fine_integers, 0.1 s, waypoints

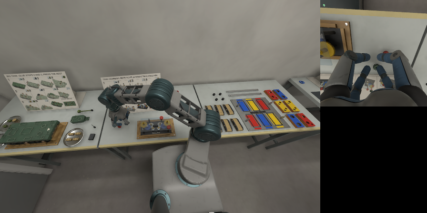R 378 393 84, 0 -1 -100, 66 75 0, 32, tips 0 -26 158, 26 0 158, 0 25 157, -26 0 157. Base. Camera 12 158 755, 58 -4 -82, -7 -100 0
37814,39347,8448,11080,29368,-95,3185,0,-2559,15771,2577,0,15752,0,2526,15699,-2597,0,15720,0,0,0

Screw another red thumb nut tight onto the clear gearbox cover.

37750,43394,6831,6174,30826,30,3226,0,-2552,15774,2587,0,15747,0,2509,15697,-2525,0,15712,-1,1,-2
